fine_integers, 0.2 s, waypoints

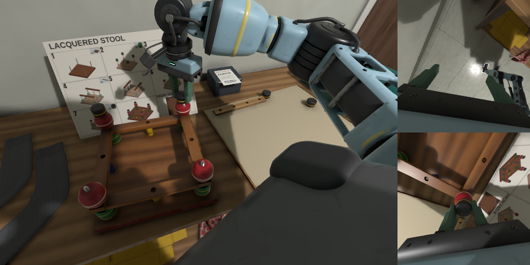R 562 -286 156, 0 0 -100, 96 29 0, 35. L 303 548 156, 0 0 -100, 0 -100 0, 110. Base. Head -39 47. Camera 191 -50 467, 53 -43 -73, -63 -78 0
56178,-28645,15645,18634,25240,-7,3465,30325,54751,15610,-31415,-20,-7,11000,0,0,0,-6793,8188

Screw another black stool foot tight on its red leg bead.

56204,-28683,15614,27819,14537,35,40,30390,54753,15693,-31416,-18,-8,11000,16,26,5,-6781,8187
